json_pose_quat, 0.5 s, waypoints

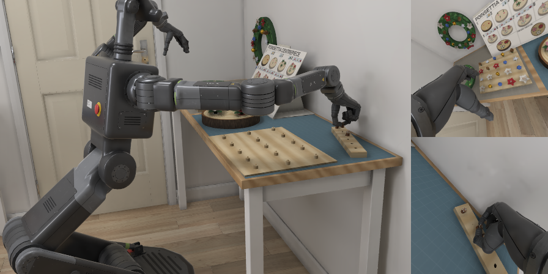R 691 -427 41, 0 0 -100, 100 -4 0, 1, tips 17 34 106, 18 57 108, 7 43 67, -10 41 60, -21 40 54. L 477 394 265, 0 0 -100, -100 0 0, 96, tips 15 12 123, 21 -106 124, 4 -106 125, -13 -107 122, -28 -104 102. Base. Camera -470 -1451 501, 48 82 -30, 85 -52 -5
{"right": {"position": [0.691, -0.427, 0.041], "rotation": [0.001, -0.721, -0.693, -0.001], "gripper": 0.001, "thumb": [0.017, 0.034, 0.106], "index": [0.018, 0.057, 0.108], "middle": [0.007, 0.043, 0.067], "ring": [-0.010, 0.041, 0.060], "little": [-0.021, 0.040, 0.054]}, "left": {"position": [0.477, 0.394, 0.265], "rotation": [0.001, 0.707, -0.707, 0.000], "gripper": 0.096, "thumb": [0.015, 0.012, 0.123], "index": [0.021, -0.106, 0.124], "middle": [0.004, -0.106, 0.125], "ring": [-0.013, -0.107, 0.122], "little": [-0.028, -0.104, 0.102]}, "base": [0.000, 0.000, 0.000]}

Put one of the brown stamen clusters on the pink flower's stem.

{"right": {"position": [0.690, -0.421, 0.049], "rotation": [0.001, -0.718, -0.696, -0.001], "gripper": 0.000, "thumb": [0.018, 0.035, 0.105], "index": [0.019, 0.054, 0.106], "little": [-0.021, 0.041, 0.053]}, "left": {"position": [0.478, 0.395, 0.264]}}
